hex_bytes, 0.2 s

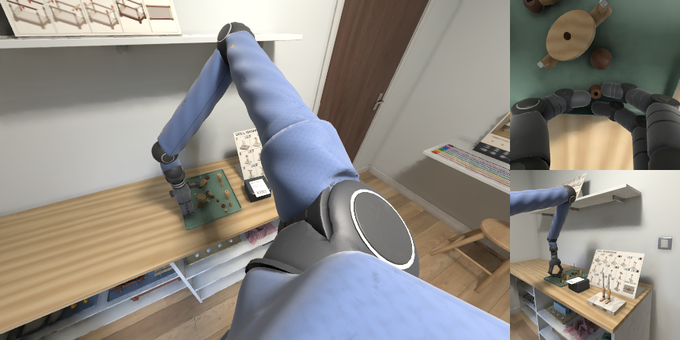R -335 713 534, 0 100 1, 42 1 -91, 7, tips 0 -18 159, 15 18 161, -15 6 159. Base. Head -56 40. Camera 725, 0 65 76, 100 0 0

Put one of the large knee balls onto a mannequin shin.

8738036E2800800800FFF8008008008008008008008008007FF7FF7FD800800
